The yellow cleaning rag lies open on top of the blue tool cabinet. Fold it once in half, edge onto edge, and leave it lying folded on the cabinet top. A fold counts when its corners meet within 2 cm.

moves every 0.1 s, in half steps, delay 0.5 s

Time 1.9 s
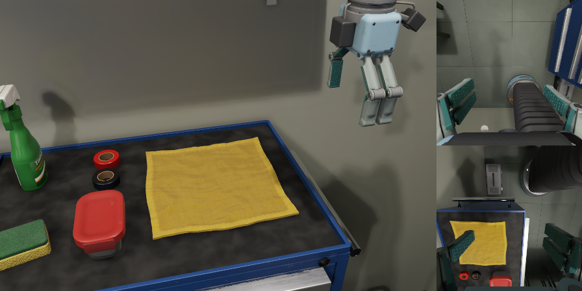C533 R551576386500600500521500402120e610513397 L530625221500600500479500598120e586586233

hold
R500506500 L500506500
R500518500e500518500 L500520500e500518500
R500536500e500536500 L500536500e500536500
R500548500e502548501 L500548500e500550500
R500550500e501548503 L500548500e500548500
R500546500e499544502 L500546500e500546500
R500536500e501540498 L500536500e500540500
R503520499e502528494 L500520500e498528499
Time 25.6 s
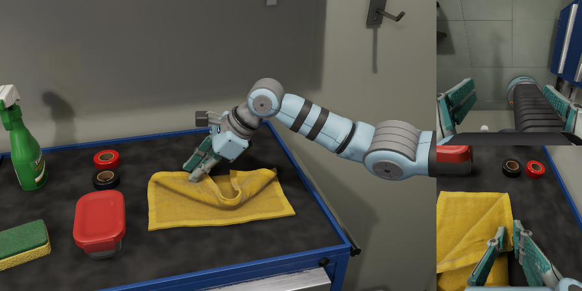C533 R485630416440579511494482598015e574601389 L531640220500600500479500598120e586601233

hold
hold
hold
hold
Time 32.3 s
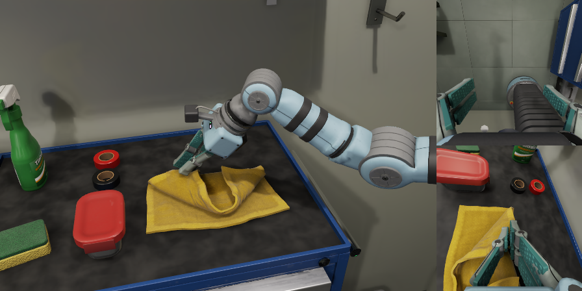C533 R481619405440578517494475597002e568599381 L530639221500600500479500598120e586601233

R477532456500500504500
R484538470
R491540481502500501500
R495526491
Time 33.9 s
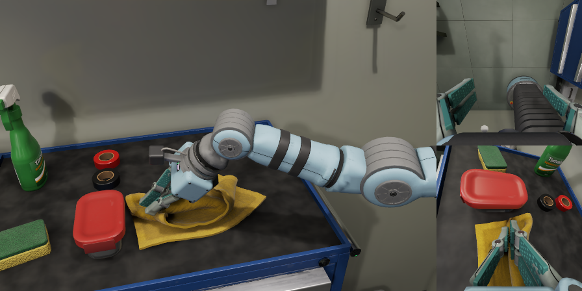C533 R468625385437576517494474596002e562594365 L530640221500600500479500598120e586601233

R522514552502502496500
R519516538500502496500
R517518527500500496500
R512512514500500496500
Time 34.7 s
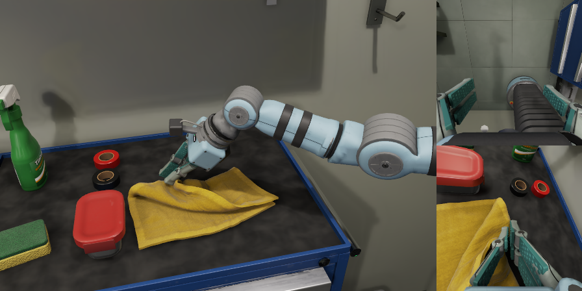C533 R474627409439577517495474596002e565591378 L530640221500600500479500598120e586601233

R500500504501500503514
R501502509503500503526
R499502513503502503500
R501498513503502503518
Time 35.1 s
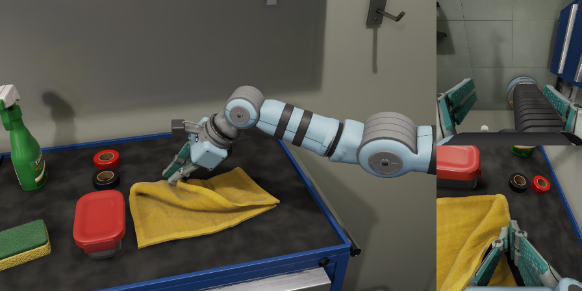C533 R475629410440578517494474596002e566591379 L530640221500600500479500598120e586601233

R507486509500500500500
R512472503499500497500
R517458496496500494500
R520454493494498493500
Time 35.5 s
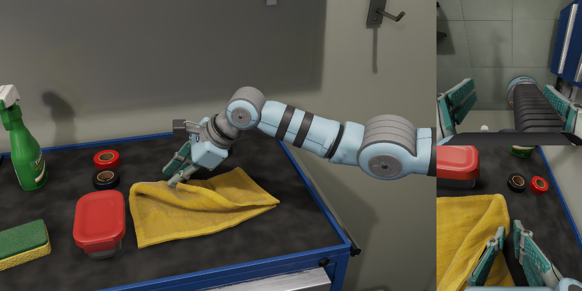C533 R475629411439577518495473596024e566592380 L530640221500600500479500598120e586601233

R516458487496498494500
R513466484496498494500
R507480488
hold
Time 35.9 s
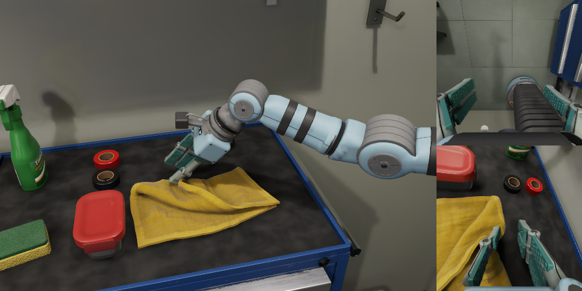C533 R477625412439577519495473596034e567593381 L530640221500600500479500598120e586601233

hold
hold
R503500497509484499500
R506500492519468497500
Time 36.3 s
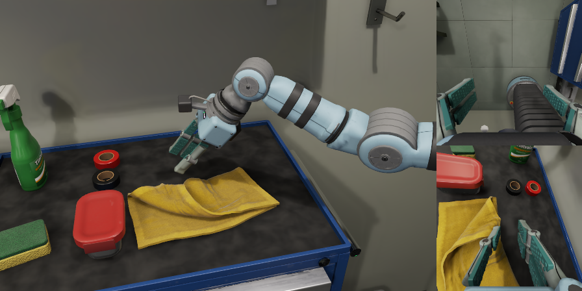C533 R480617410442580515493476597034e567590381 L530640221500600500479500598120e586601233

R507500488528456496500
R508502486532448496500
R508504486534442497500
R508504486534440497500
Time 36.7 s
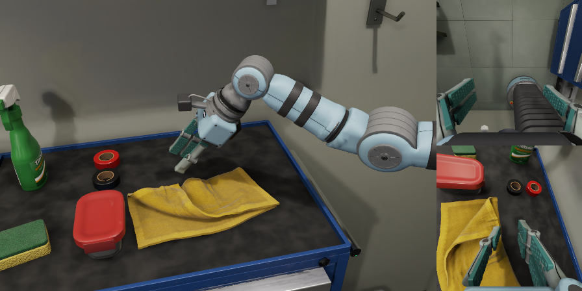C533 R480616409442580515492476597034e567590381 L530640221500600500479500598120e586601233

R509506484536440497500
R508506486536440496500
R508508486536440496500
R507508483535440495500
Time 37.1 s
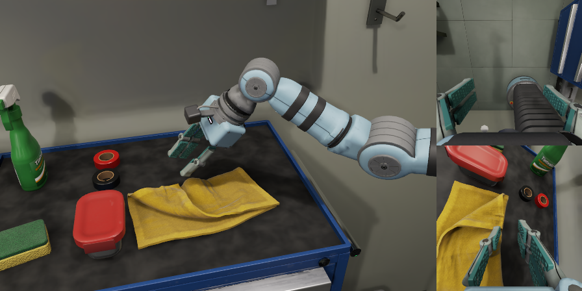C533 R481617407440579512460457581034e568595383 L530640221500600500479500598120e586601233

R507510483535440495500
R508510486534444497500
R507510488529452497500
R506508490522464498500
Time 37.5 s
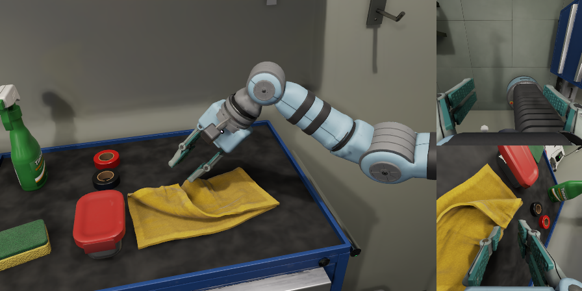C533 R483618404438578506431442543034e571599385 L530640221500600500479500598120e586601233

R503504493512478498500
hold
R500500500500500500500
hold
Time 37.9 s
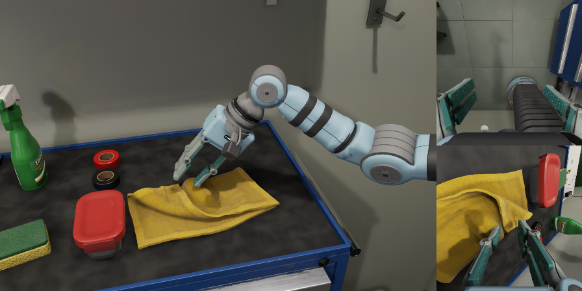C533 R484620401439579500421439495034e572601386 L530640221500600500479500598120e586601233

hold
R493508495
R485518489
R481522488
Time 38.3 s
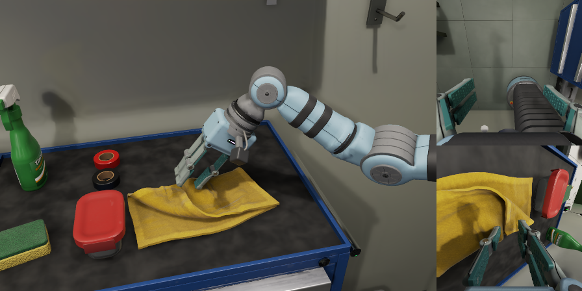C533 R485621399440580498422441480034e572601386 L530640221500600500479500598120e586601233

R484518491
R484512496
R482508497
R479504498
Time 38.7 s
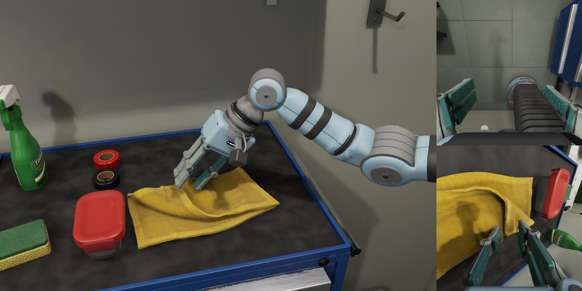C533 R484622399440580498422441480034e572601386 L530639221500600500479500598120e586601233

R480500496
R489500495
R498502499502500501492
R503504503
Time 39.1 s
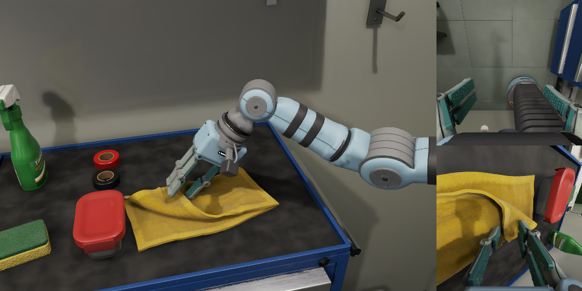C533 R480626397440580498422441480034e570600383 L530640221500600500479500598120e586601233

R506506502500500500486
R506508502
R506506502500500500491
R506506500
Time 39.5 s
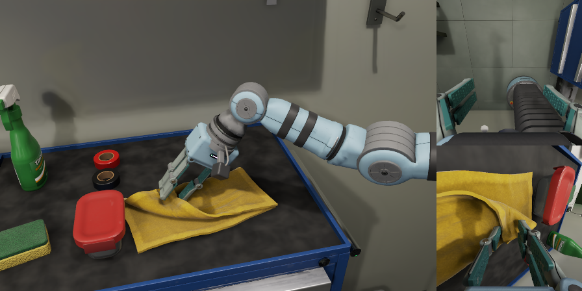C533 R477627396440580498422441480034e567595380 L530640221500600500479500598120e586601233

R506506500
hold
hold
R500500500500500500491
